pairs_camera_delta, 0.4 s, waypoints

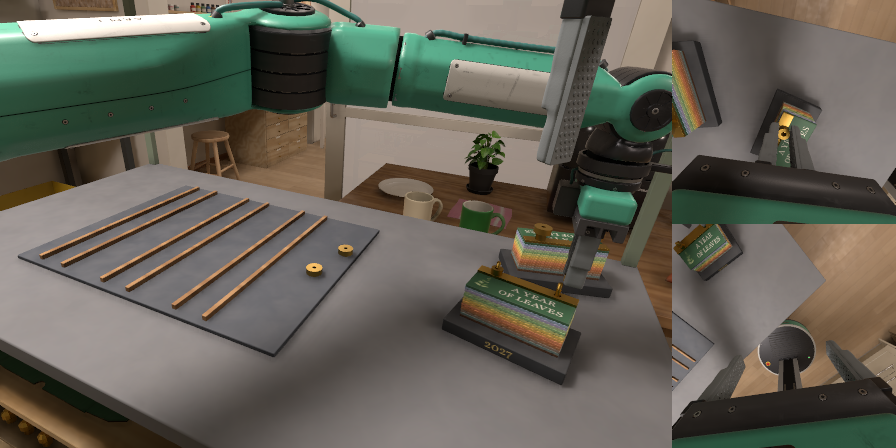R 157 -24 186, -4 90 43, 51 39 -77, 110. L 303 62 519, -4 90 43, -41 37 -83, 15. Base. Camera 387, 4 -90 -43

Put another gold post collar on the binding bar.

R: position x=+0 y=+0 z=+0 rotation rx=+0.0 ry=+0.0 rz=-0.1 | L: position x=-7 y=-1 z=+3 grip=-8 | base forward=+0 left=+0 turn_left=+0.0
